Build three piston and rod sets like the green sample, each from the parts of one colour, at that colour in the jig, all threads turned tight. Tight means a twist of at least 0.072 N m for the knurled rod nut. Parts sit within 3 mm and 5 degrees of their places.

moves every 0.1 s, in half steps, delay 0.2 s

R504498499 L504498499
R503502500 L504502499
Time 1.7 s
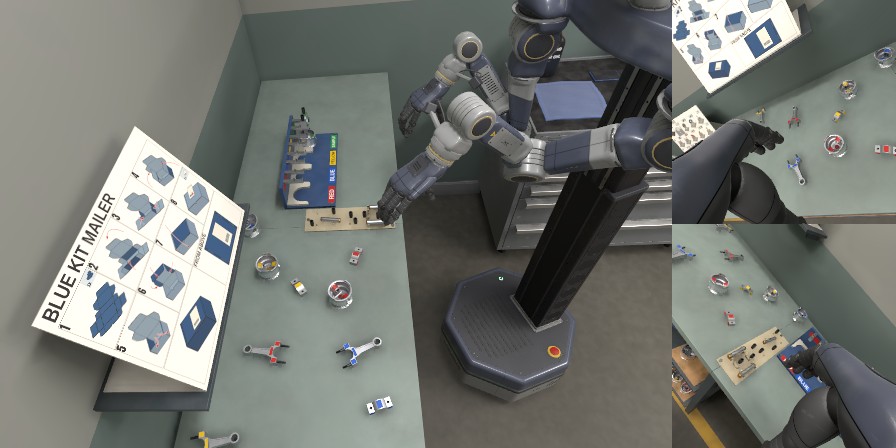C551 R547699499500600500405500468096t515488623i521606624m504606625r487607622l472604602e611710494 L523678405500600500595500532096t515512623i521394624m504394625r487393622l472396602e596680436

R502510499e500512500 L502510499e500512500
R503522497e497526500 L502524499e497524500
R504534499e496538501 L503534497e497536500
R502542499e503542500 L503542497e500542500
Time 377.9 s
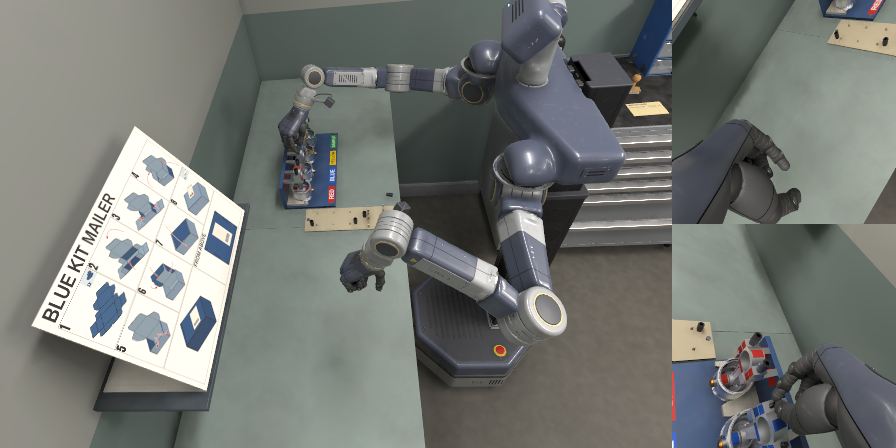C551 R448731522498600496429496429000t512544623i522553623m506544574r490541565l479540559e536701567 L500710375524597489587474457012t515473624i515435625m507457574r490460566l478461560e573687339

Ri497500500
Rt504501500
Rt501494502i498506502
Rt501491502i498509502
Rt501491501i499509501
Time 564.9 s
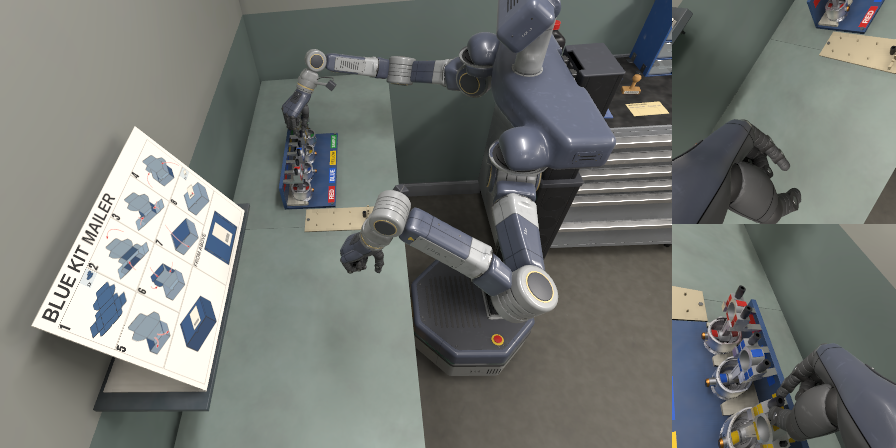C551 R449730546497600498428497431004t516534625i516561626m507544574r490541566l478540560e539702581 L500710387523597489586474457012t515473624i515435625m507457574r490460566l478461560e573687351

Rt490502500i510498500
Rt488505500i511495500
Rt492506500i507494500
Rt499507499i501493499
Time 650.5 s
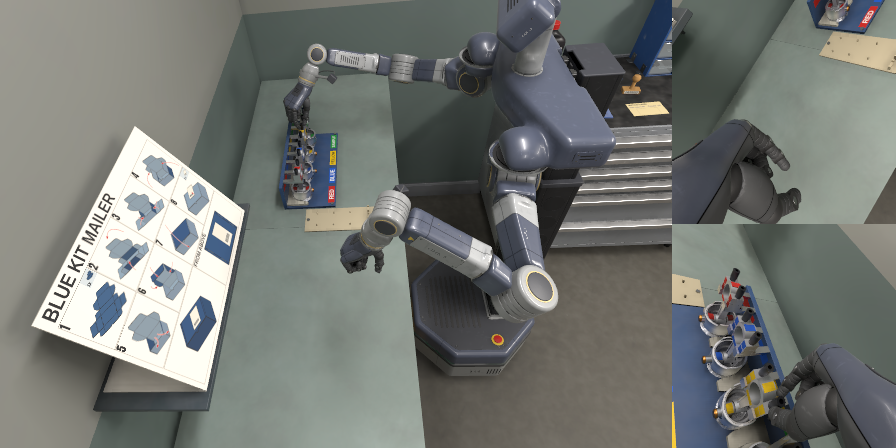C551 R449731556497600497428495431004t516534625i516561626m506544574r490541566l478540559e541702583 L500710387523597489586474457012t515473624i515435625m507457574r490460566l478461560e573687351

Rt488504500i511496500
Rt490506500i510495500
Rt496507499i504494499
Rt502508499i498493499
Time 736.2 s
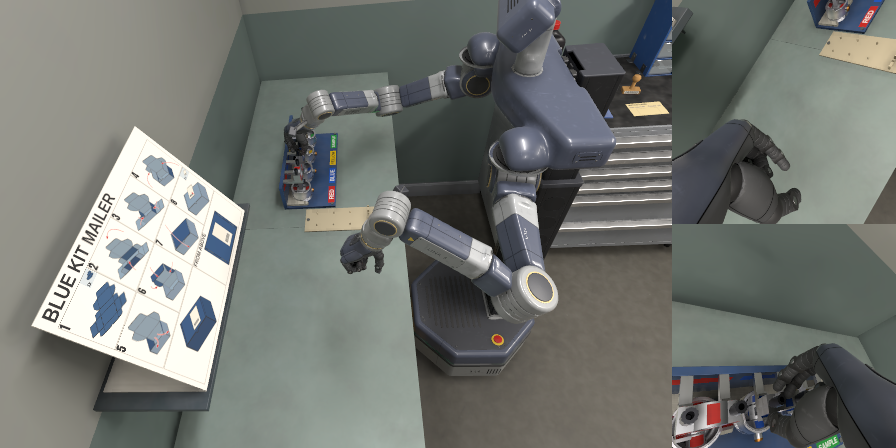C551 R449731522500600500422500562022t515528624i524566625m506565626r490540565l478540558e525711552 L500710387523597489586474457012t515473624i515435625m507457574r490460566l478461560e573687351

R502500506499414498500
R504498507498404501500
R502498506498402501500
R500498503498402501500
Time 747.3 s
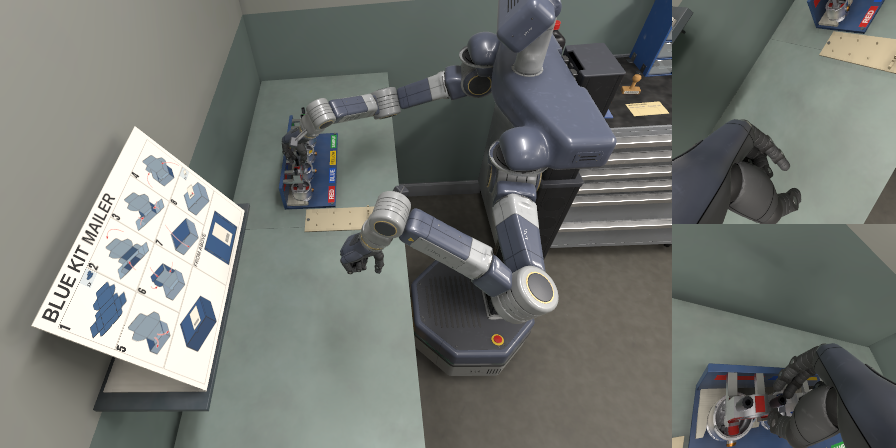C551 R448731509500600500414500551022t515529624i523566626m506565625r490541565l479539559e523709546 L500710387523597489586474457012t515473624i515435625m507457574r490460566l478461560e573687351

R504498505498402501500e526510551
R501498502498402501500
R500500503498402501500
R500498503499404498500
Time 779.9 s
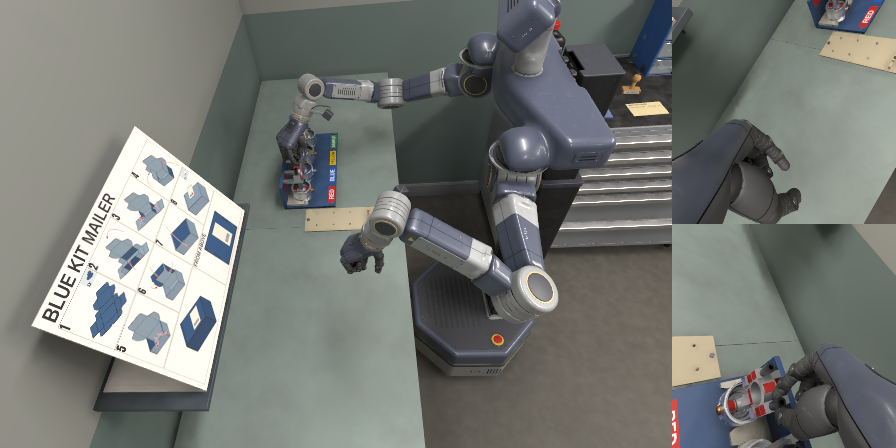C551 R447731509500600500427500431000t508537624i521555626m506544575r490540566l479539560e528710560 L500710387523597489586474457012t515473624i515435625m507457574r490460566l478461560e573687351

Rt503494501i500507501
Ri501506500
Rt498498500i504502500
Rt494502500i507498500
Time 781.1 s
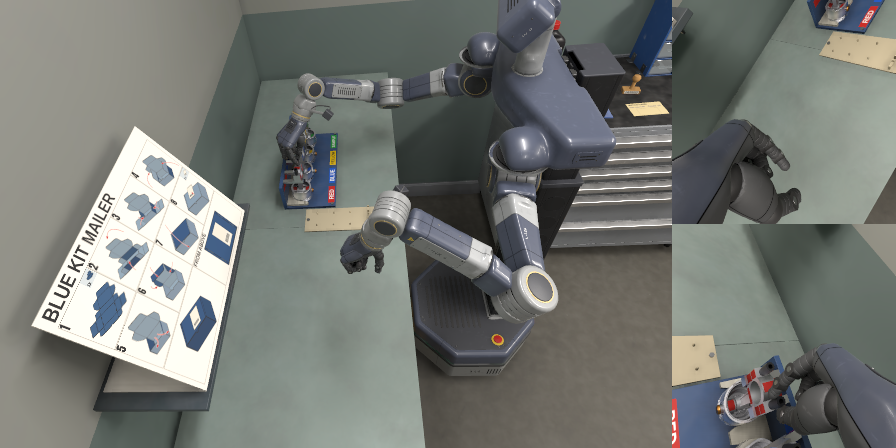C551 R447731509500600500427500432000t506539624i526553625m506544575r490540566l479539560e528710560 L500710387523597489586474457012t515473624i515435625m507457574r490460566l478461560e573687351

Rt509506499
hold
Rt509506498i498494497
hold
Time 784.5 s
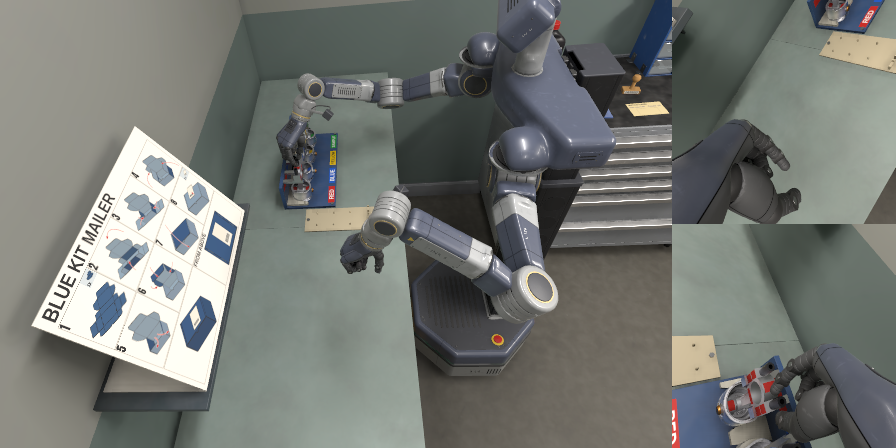C551 R447731509500600500427500432005t507533624i524560626m506544575r490540566l479539560e528710560 L500710387523597489586474457012t515473624i515435625m507457574r490460566l478461560e573687351

Rt501500500i497501500
Rt502500500i497501500m500499500
Rt504501500i494499499
Rt503506500i498494500
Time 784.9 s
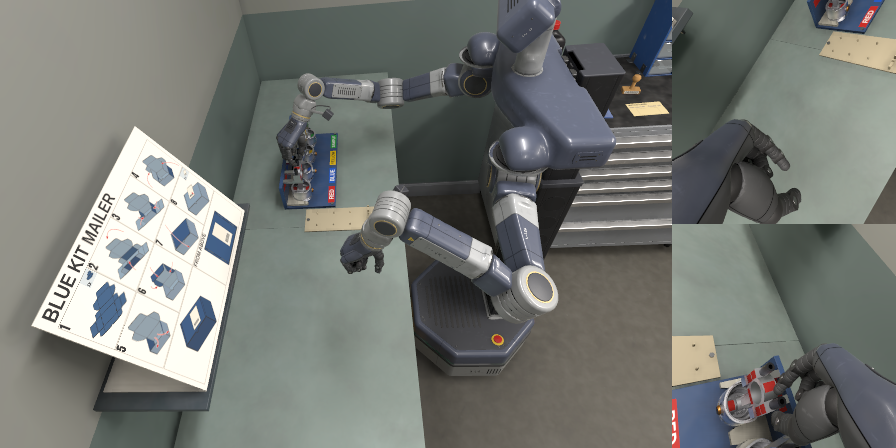C551 R447731509500600500427500431007t511531624i520563626m506544575r490540566l479539560e528710560 L500710387523597489586474457012t515473624i515435625m507457574r490460566l478461560e573687351

hold
Rt501505500i501494500
Rt501502499i501496498
Rt501507498i501492497m500500498r500500499l500500499
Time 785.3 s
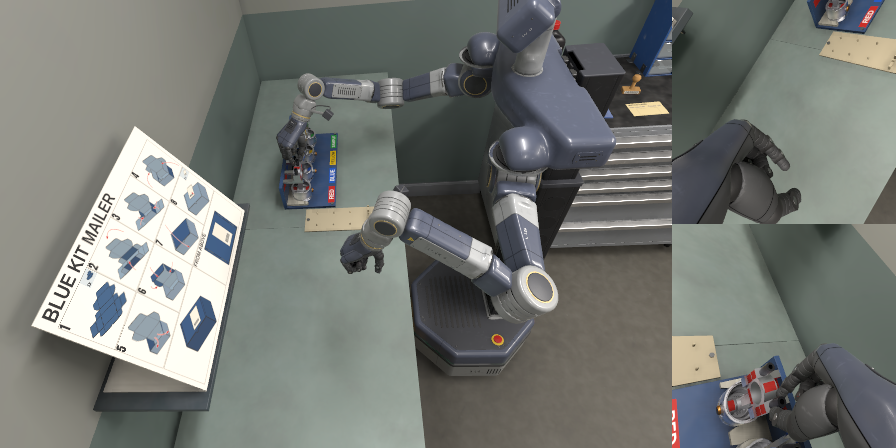C551 R447731509500600500427500431002t515534625i516560627m506543575r490540566l479539560e528710560 L500710387523597489586474457012t515473624i515435625m507457574r490460566l478461560e573687351

Rt501511496i501489496m500500497r500500497l500500497
Rm500500497
Rm500500497r500500497l501500497
Rm500500497r500500497l501501498
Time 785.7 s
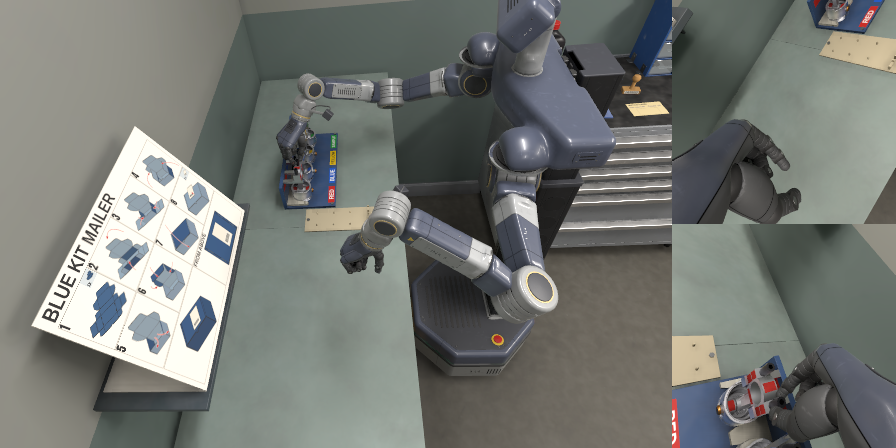C551 R447731509500600500427500431001t515535625i516558626m506544573r490540565l479539559e528710560 L500710387523597489586474457012t515473624i515435625m507457574r490460566l478461560e573687351

Rm500500497l501501498
Rm500500497r500500497l500500498
hold
Rm500500497r499500497l500500498
hold
Rm500500497r500501498l500501498
hold
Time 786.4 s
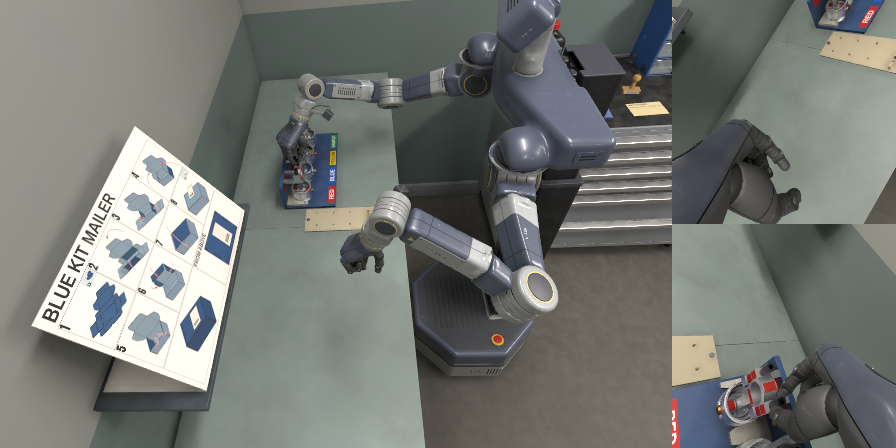C551 R447731509500600500427500431001t515535624i516558626m506544568r491540559l479540554e528711560 L500710387523597489586474457012t515473624i515435625m507457574r490460566l478461560e573687351

Rm500500497r500501499
hold
Rm500501498r499501499l500501499
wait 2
Rt501509497i501491497m500500501r500500501l500500501
Rt500499500i500501500m500499502r500499502l500499502
Rt499495500i500505500m500499503r500499503
Rt496496500i503504500l501499502
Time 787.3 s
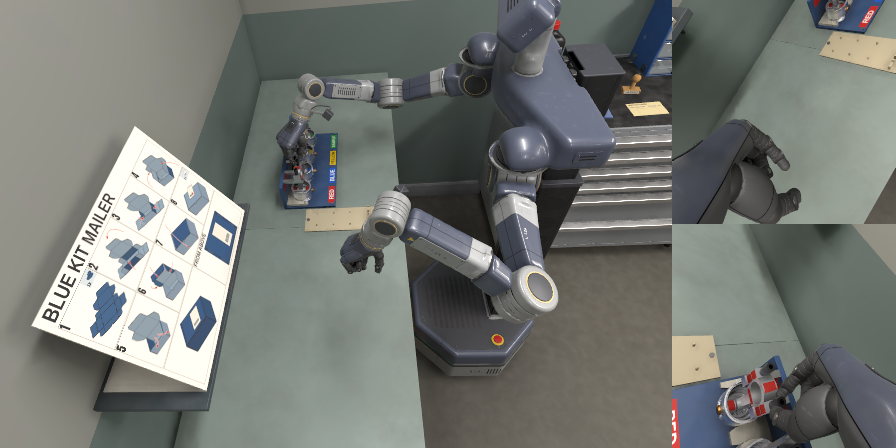C551 R447731509500600500427500431002t515535624i516558626m507545563r490542557l478542552e528711560 L500710387523597489586474457012t515473624i515435625m507457574r490460566l478461560e573687351

Rt492500500i507501500m500500502r500500502
Rt490504500i510497500m500500502r500500502l501500502
Rt491506500i509495500m500500502
Rt497507500i504493500m500500502r500500502
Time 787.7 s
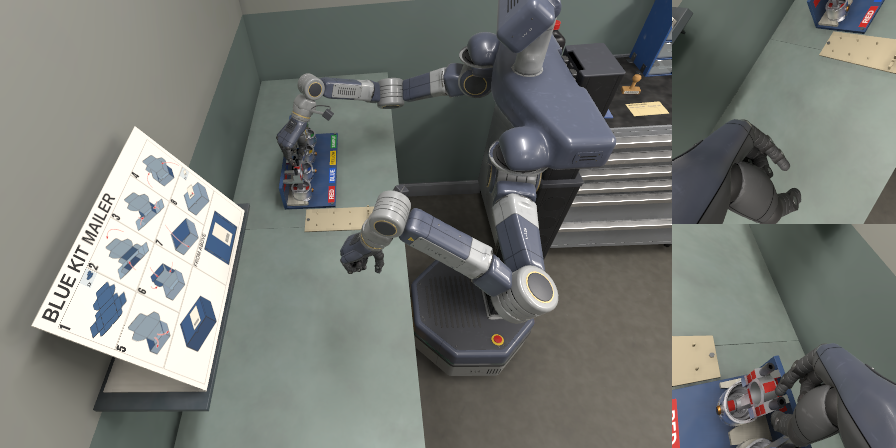C551 R447731509500600500427500431007t511531624i519562626m507544566r490541559l478541554e528710560 L500710387523597489586474457012t515473624i515435625m507457574r490460566l478461560e573687351

Rt504509499i498491498l500500501
Rt509511499i494488497
Rt510506499i495492497m500500501
hold
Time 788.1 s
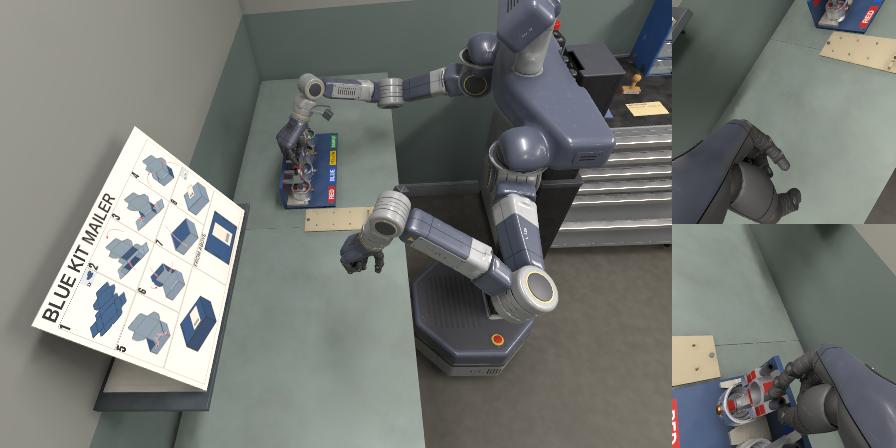C551 R447731509500600500427500432000t505539624i525554625m507544568r490541562l479541556e528710560 L500710387523597489586474457012t515473624i515435625m507457574r490460566l478461560e573687351

Rt509506498i497494497
Rt510507498r500500501
Ri497493497
Rt511508498i496493497
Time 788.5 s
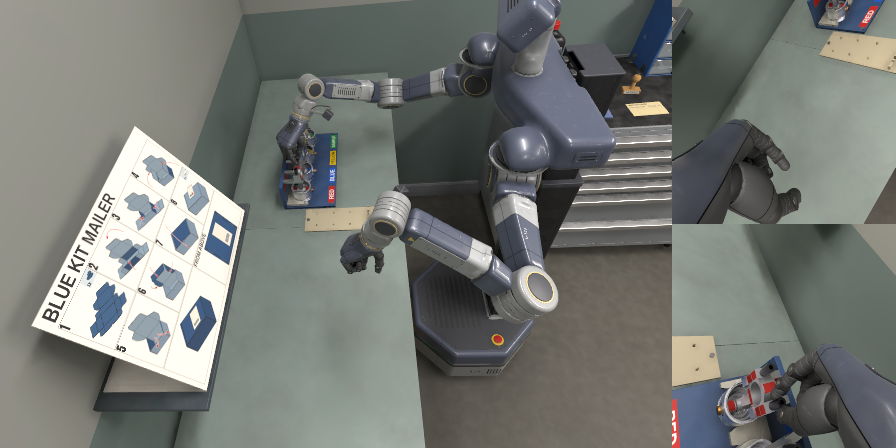C551 R447731509500600500427500431000t506539624i522554625m507544569r490541562l478541556e528710560 L500710387523597489586474457012t515473624i515435625m507457574r490460566l478461560e573687351

Rt512508497l501500501
R501498504t512509497
Ri499491497m500500501
Rt507498500i498502500
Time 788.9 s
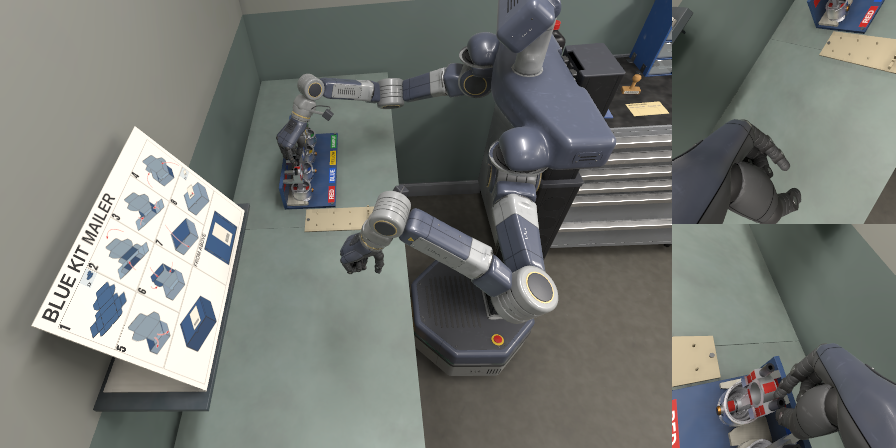C551 R447731509500600500427500431000t508537624i518556626m507544569r490541563l479541556e528710560 L500710387523597489586474457012t515473624i515435625m507457574r490460566l478461560e573687351

Rt506495501i498504500
Rt505493501i499506500
Rt501495500i501504500
Rt494498500i505501500
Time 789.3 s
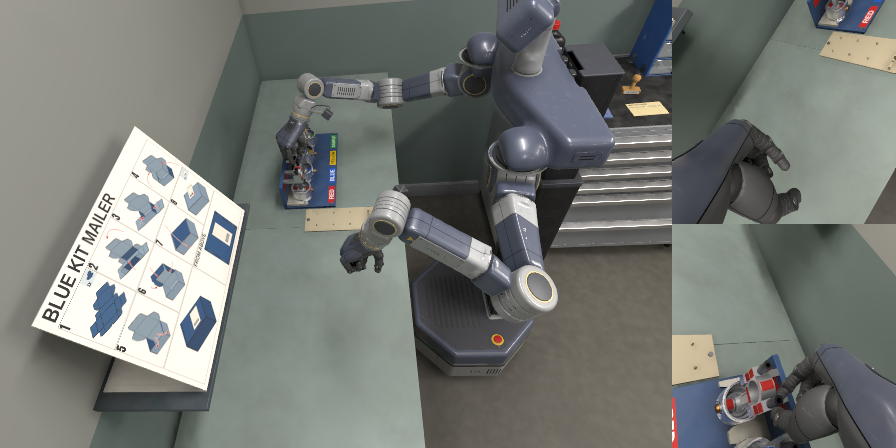C551 R447731510500600500427500432003t514534624i516560626m507544570r490541563l479541557e528710560 L500710387523597489586474457012t515473624i515435625m507457574r490460566l478461560e573687351

Rt489502500i509497500
Rt488506500i510495500
Rt494507500i507494500
Rt501509499i500492499
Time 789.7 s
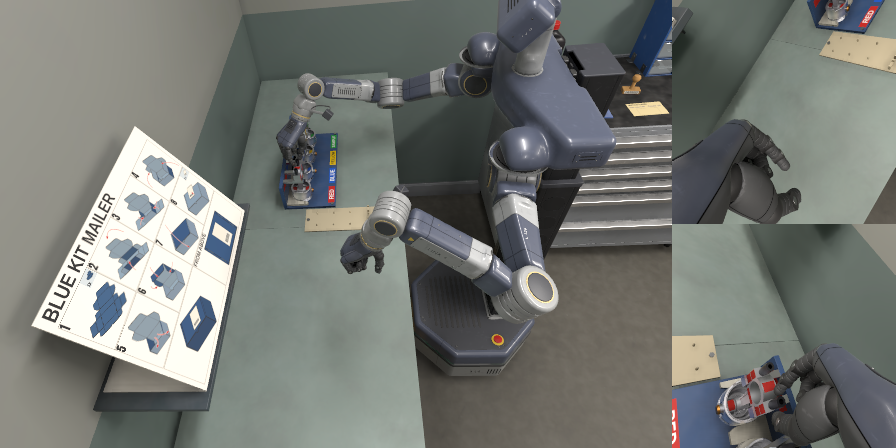C551 R447731509500600500427500431006t507532624i522561626m507544570r490541563l479541557e528710560 L500710387523597489586474457012t515473624i515435625m507457574r490460566l478461560e573687351

Rt508510499i496490498
Rt509510498i494489496
Rt509506499i496493497
hold
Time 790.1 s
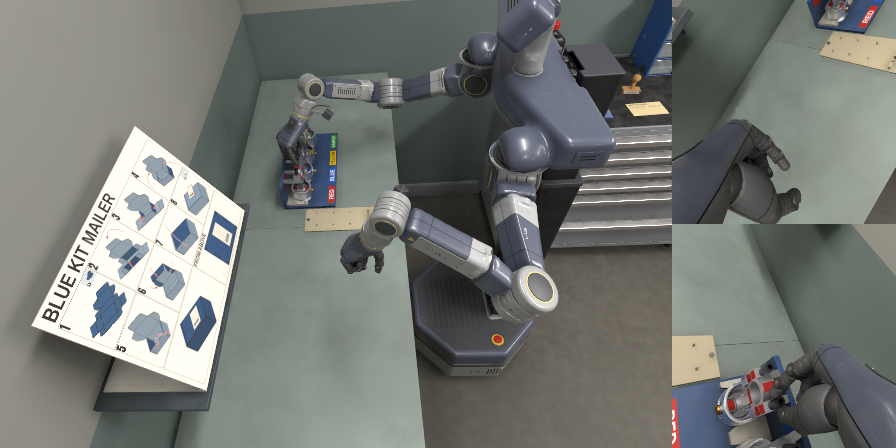C551 R447731509500600500427500431000t506540624i525554626m507544570r490541563l479541557e528710560 L500710387523597489586474457012t515473624i515435625m507457574r490460566l478461560e573687351

Rt510506499
Rt510507498i497493497
hold
Rt510508497i496492496
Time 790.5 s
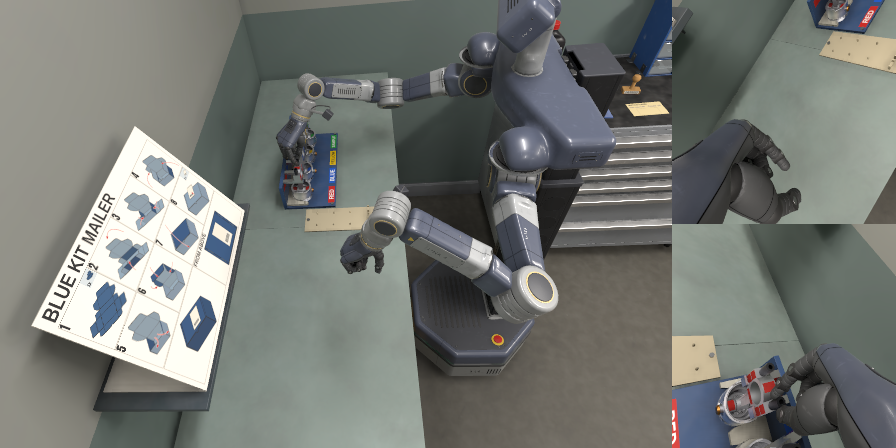C551 R447731509500600500427500431000t507539624i523555626m507544570r490541563l479541557e528710560 L500710387523597489586474457012t515473624i515435625m507457574r490460566l478461560e573687351

Rt510508497
Rt511509497
Ri499491497
Rt505496501i499503501
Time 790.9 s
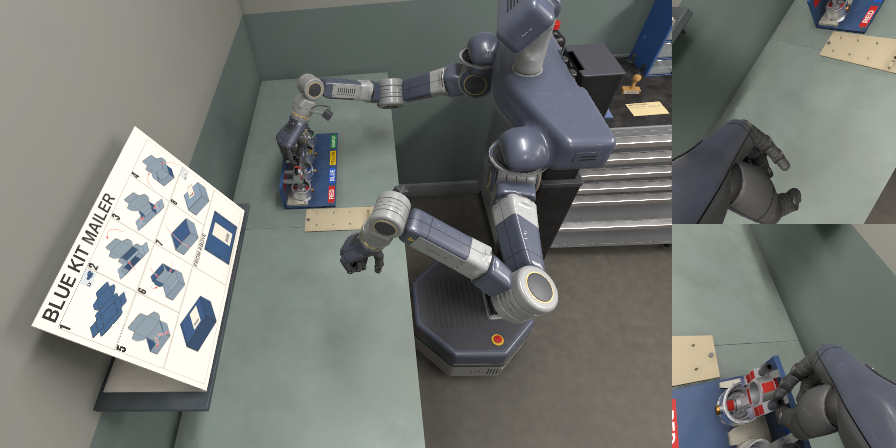C551 R447731509500600500427500431000t508538624i519557625m507544570r490541563l479541557e528710560 L500710387524597489586474457012t515473624i515435625m507457574r490460566l478461560e573687351

Rt504493501i500506501
Rt502493501i501505500
Rt498496500i504502499
Rt493501500i507499500
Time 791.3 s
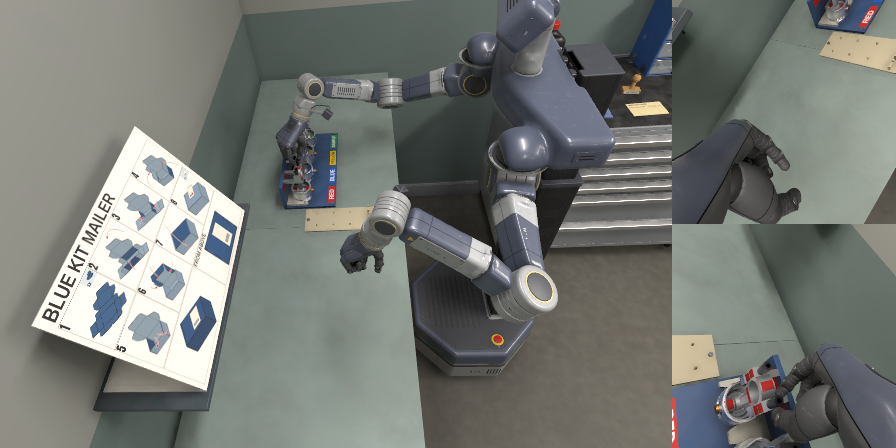C551 R447731510500600500427500432004t513533624i517561626m507544570r490541563l479541557e528710560 L500710387523597489586474457012t515473624i515435625m507457574r490460566l478461560e573687351

Rt491504500i509496500
R501500502t493506500i507494500
Rt498507499i501493499
Rt505509499i496491498
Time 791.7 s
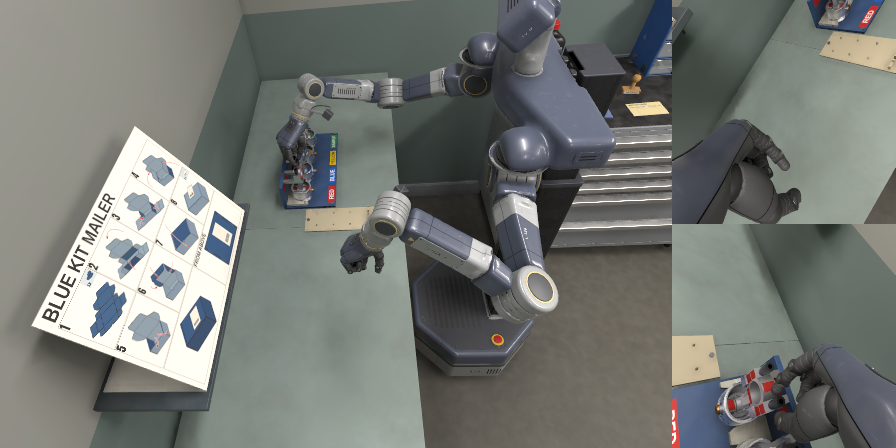C551 R447731509500600500427500431003t505534625i526559626m507544570r490541563l479541557e528710560 L500710387523597489586474457012t515473624i515435625m507457574r490460566l478461560e573687351

Rt509511498i494489497
Rt510506500i496493498
hold
Rt509506499
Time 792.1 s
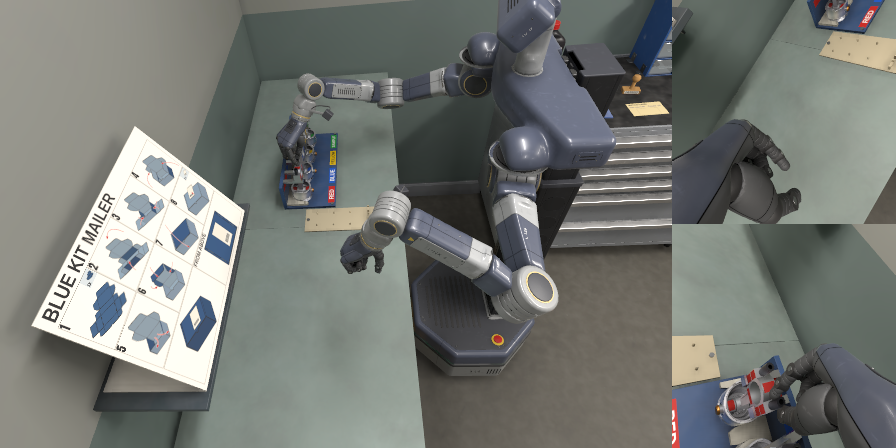C551 R447731509500600500427500431000t506539624i524554626m507544570r490541563l479541557e528710560 L500710387523597489586474457012t515473624i515435625m507457574r490460566l478461560e573687351

hold
Ri498493497
Rt509507498i497493497
hold
Ri497493497
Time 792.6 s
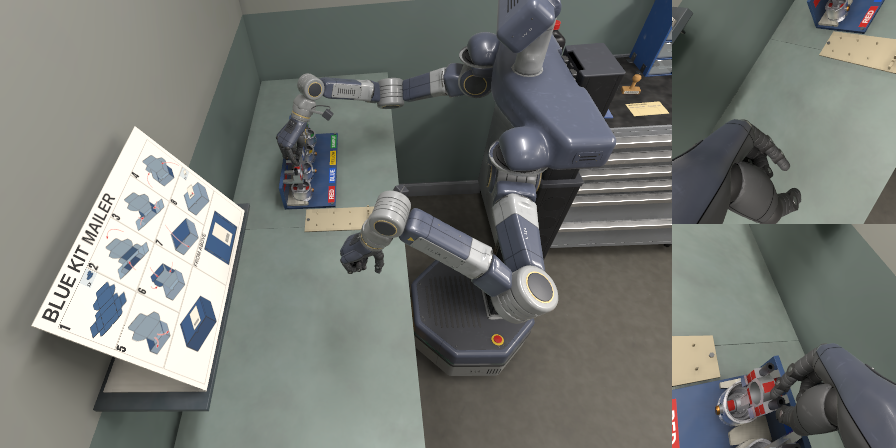C551 R447731509500600500427500431000t507539624i523555626m507544570r490541563l479541557e528710560 L500710387523597489586474457012t515473624i515435625m507457574r490460566l478461560e573687351

hold
Rt502498500i500501500
Rt500496500i502504500
Rt499495500i503504500
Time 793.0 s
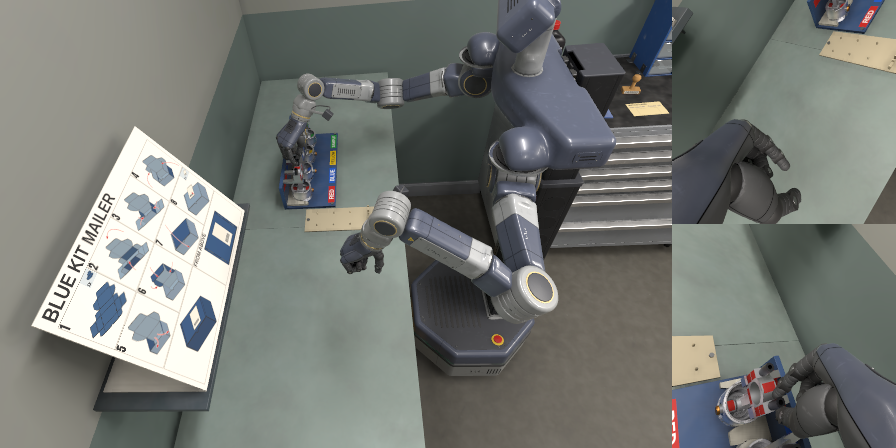C551 R447731509500600500427500431000t507538624i521556626m507544570r490541563l479541557e528710560 L500710387523597489586474457012t515473624i515435625m507457574r490460566l478461560e573687351

Rt498497500
Rt497500500i504500500
Rt496502500i504498500
Rt497503500i504497500
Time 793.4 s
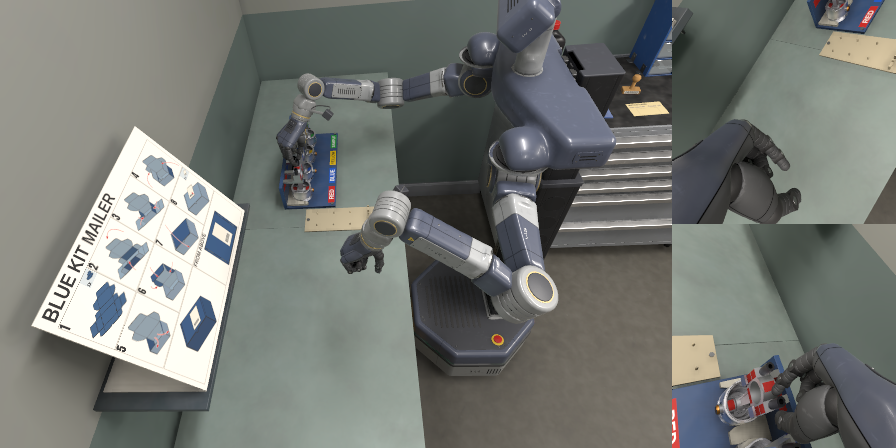C551 R447731510500600500427500431003t506533624i523560626m507544570r490541563l479541557e528710560 L500710387523597489586474457012t515473624i515435625m507457574r490460566l478461560e573687351

Rt500505500i501496499
Rt504507500i497493499
Rt508510499i494489497
Rt509510498i495489497
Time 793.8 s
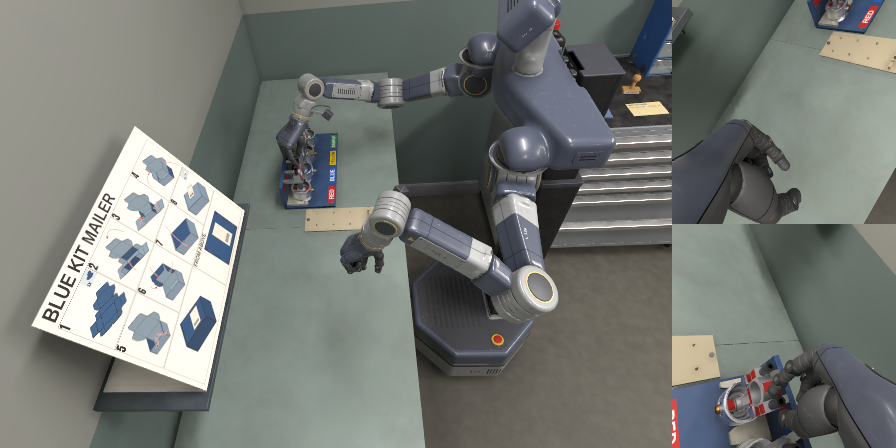C551 R447731510500600500427500432000t503536624i528557626m507544570r490541563l479541557e528710560 L500710387523597489586474457012t515473624i515435625m507457574r490460566l478461560e573687351

Rt509505499i496493498
Ri497494498
hold
hold
hold
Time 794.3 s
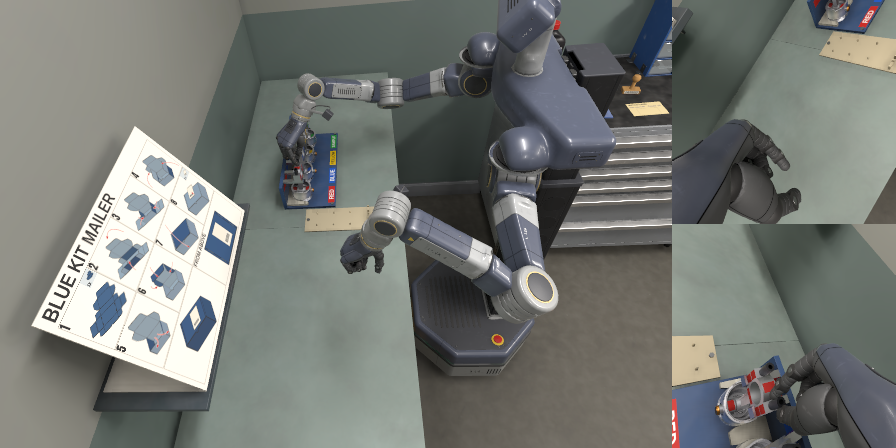C551 R447731509500600500427500431000t506539624i524554626m507544570r490541563l479541557e528710560 L500710387523597489586474457012t515473624i515435625m507457574r490460566l478461560e573687351

Rt509507499
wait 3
Rt505506498i499494497
Rt500500499i502501499
Rt497496500i503504500
Rt499495500i502505500
Rt503494501i498505500
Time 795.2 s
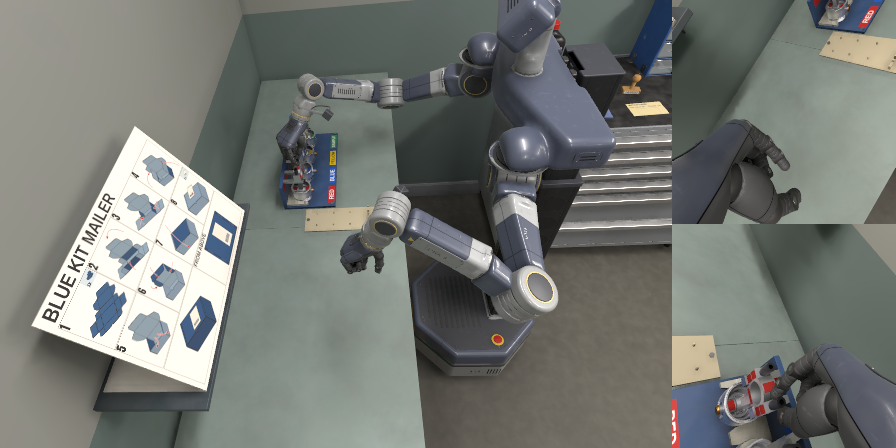C551 R447732509500600500427500431000t505538623i524555625m507544570r490541563l479541557e528710560 L500710387523597489586474457012t515473624i515435625m507457574r490460566l478461560e573687351

Rt507495500i494505500
Rt509496500i492504500
Rt499500500i501500500
Rt502500500i498500500m500500503r500500501
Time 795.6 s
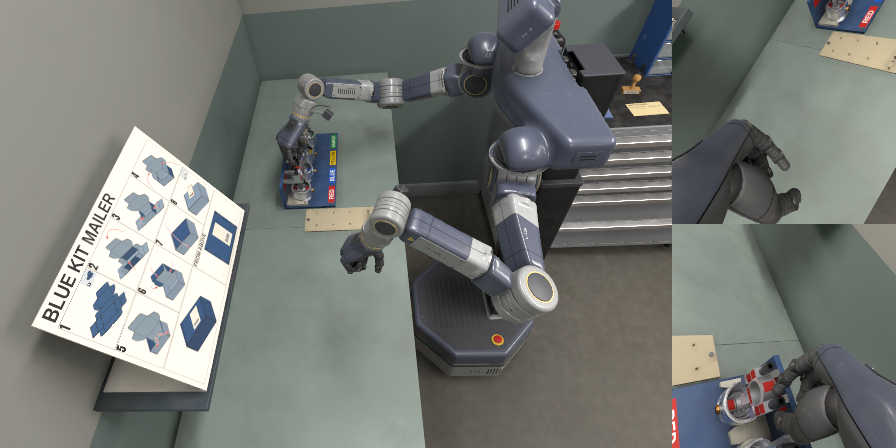C551 R447731510500600500427500432005t508533624i523561625m507544570r490541563l479541557e528710560 L500710387523597489586474457012t515473624i515435625m507457574r490460566l478461560e573687351

Rt503499500i496501500m500499504r500500502l500500502
hold
R503486497t503497500i497502500r500500502
R502464490l500499501
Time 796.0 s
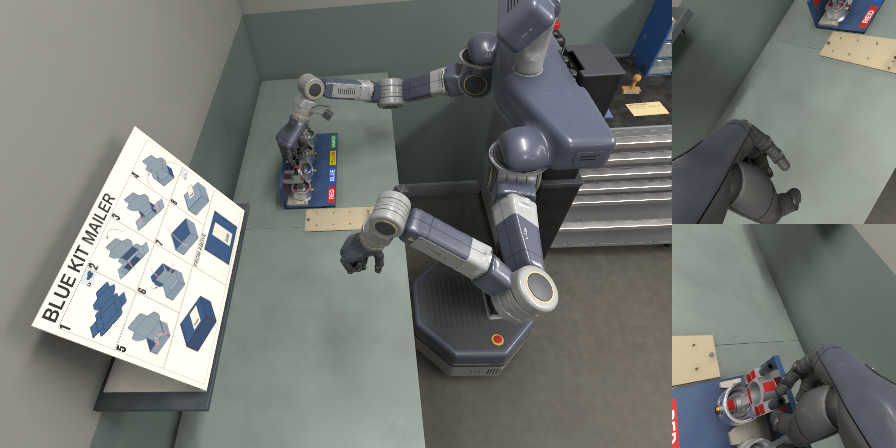C551 R447731509500600500427500431007t513531624i517563626m507543573r490541564l479541558e528710560 L500710387523597489586474457012t515473624i515435625m507457574r490460566l478461560e573687351

R501462470
R500484442
R501512441
R502532469
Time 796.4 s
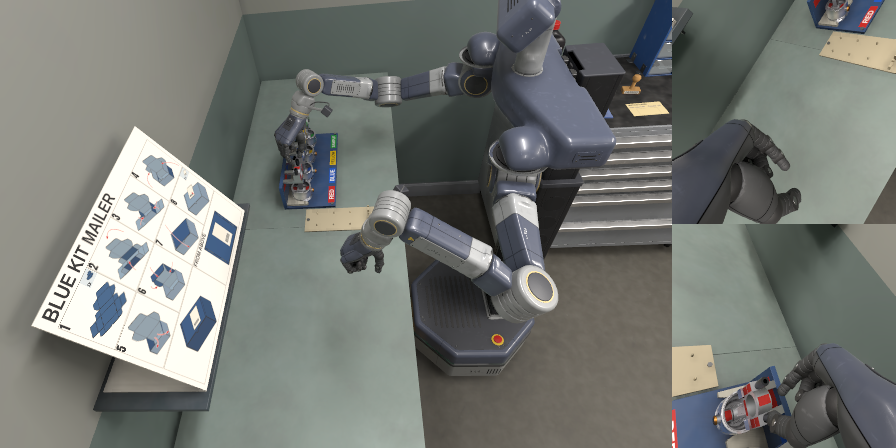C551 R447726505500600500427500432010t515529624i515564626m507543574r490541566l479540559e526707559 L500710387523597489586474457012t515473624i515435625m507457574r490460566l478461560e573687351

R502532496
R501516504
hold
hold
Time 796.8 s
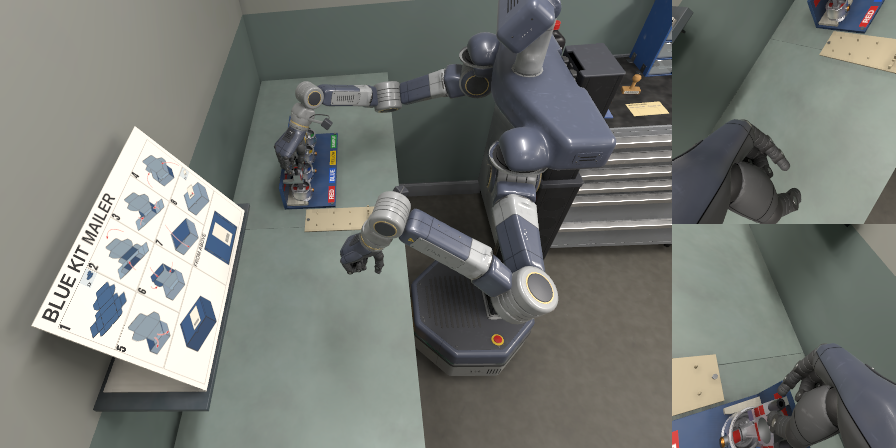C551 R447731498500600500427500431010t515529624i515564626m507543574r490541566l479540559e525709554 L500710387524597489586474457012t515473624i515435625m507457574r490460566l478461560e573687351

hold
hold
Rt500504500i500495500
Rt500505500i500494500
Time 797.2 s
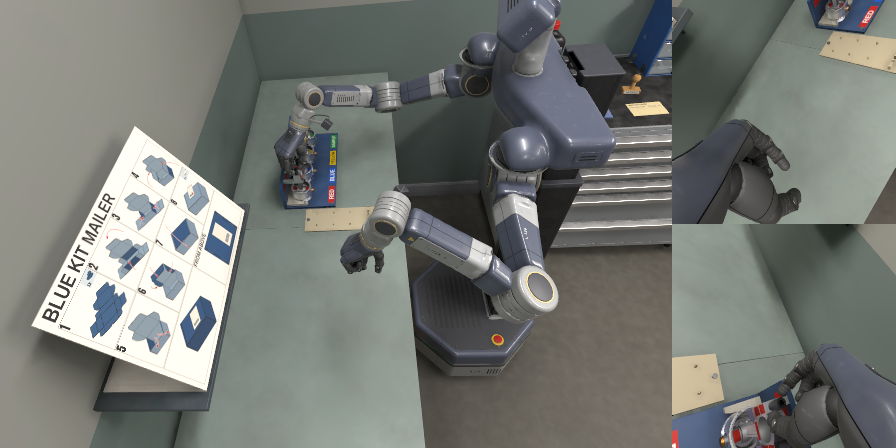C551 R447732498500600500427500431010t515529624i515564626m507543574r490541566l479540559e525710554 L500710387523597489586474457012t515473624i515435625m507457574r490460566l478461560e573687351

Ri500494500
Rt500504500i501494500
Rt500499500i501494500
Rt501502499i501496498
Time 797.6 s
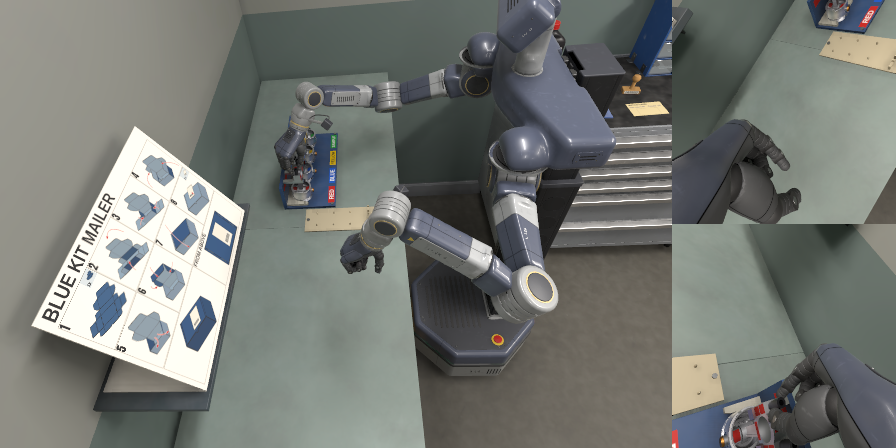C551 R447732498500600500427500431004t515532624i516559626m507543574r490541566l479540559e525710554 L500710387523597489586474457012t515473624i515435625m507457574r490460566l478461560e573687351

Rt501507498i501492497m500500498r500500498l500500499
Rt501512497i501491496m500500497r500500497l500500497
Rm500500497l501500497
Rm500500497r500500497
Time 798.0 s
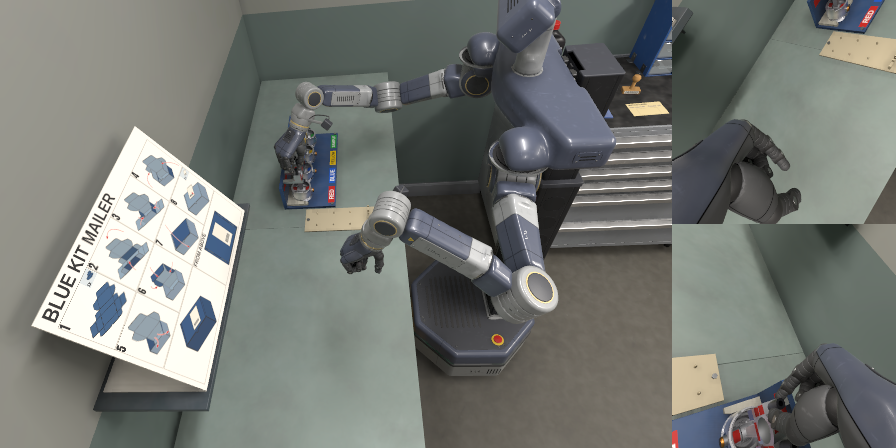C551 R447732498500600500427500431002t515532624i516556625m507543573r490541565l479540559e525710554 L500710387523597489586474457012t515473624i515435625m507457574r490460566l478461560e573687351

Ri502490497m500500497r500500497l501501498
Rm500500497l500500498
Rm500500497r500500497l500500498
Rm500500497l500500498
hold
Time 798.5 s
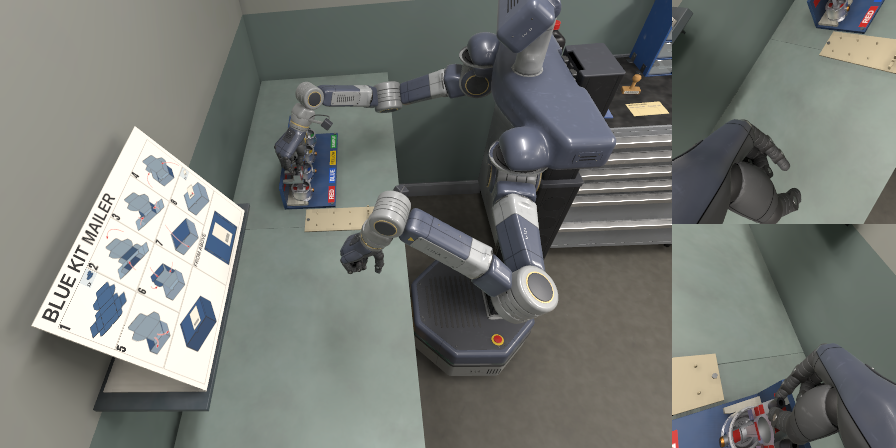C551 R447732498500600500427500432002t515533624i516557626m507543569r490540561l479540555e525710554 L500710387523597489586474457012t515473624i515435625m507457574r490460566l478461560e573687351

R504498502m500500497r500501497l500501498
hold
hold
Ri501490496m500501498r500501499l500501499
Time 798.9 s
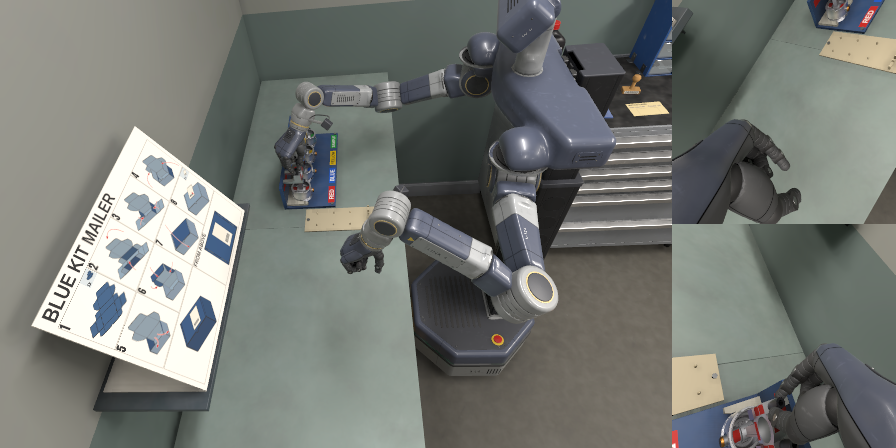C551 R447731498500600500427500432002t515533624i517557626m507544565r490541558l479540553e525710554 L500710387523597489586474457012t515473624i515435625m507457574r490460566l478461560e573687351

hold
hold
Rm500501500r499501499
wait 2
Rt501505498i501495498m500499501r500499501l500500501
Rt500496500i500504500m500499502r501499502l500499502
Rt498495500i501504500m500499503r501499503
Rt495497500i505503500r500500503l501499502
Rt491501500i509499500m500500502l501500502
